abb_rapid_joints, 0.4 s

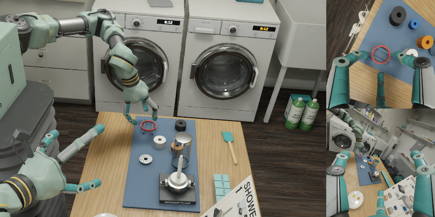R joints 15 49 24 132 -90 79 -132, 385 -225 344, 43 89 -12, 90 -43 1, 142, tips 0 -82 147, 71 41 147, -71 41 147. L joints 71 59 -83 128 -154 102 12, 456 282 64, 33 6 -94, 86 -44 28, 68, tips 0 42 147, 36 -21 147, -37 -21 147. Torso joints 430. Camera 582 -799 899, -5 81 -59, 99 11 7
T_ROB_R: MoveAbsJ [15.0,49.1,23.8,132.2,-89.5,79.4,-132.1], vmax, fine, tool0;
T_ROB_R: g_MoveTo 142.1;
T_ROB_R: Set_thumb [0.0,-81.8,146.7];
T_ROB_R: Set_index [70.7,40.7,146.7];
T_ROB_R: Set_middle [-70.7,40.7,146.7];
T_ROB_L: MoveAbsJ [71.3,59.2,-82.6,127.5,-154.1,102.3,11.8], vmax, fine, tool0;
T_ROB_L: g_MoveTo 68.0;
T_ROB_L: Set_thumb [0.0,41.9,146.5];
T_ROB_L: Set_index [36.3,-21.0,146.7];
T_ROB_L: Set_middle [-36.5,-21.0,146.8];
Set_torso [429.9];

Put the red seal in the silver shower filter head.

T_ROB_R: MoveAbsJ [14.9,49.1,23.9,132.2,-89.5,79.4,-132.0], vmax, fine, tool0;
T_ROB_L: MoveAbsJ [71.8,53.4,-82.1,108.9,-137.8,103.4,0.0], vmax, fine, tool0;
T_ROB_L: g_MoveTo 67.9;
T_ROB_L: Set_thumb [0.0,41.7,146.5];
T_ROB_L: Set_index [36.6,-21.4,146.9];
T_ROB_L: Set_middle [-36.6,-20.5,146.9];
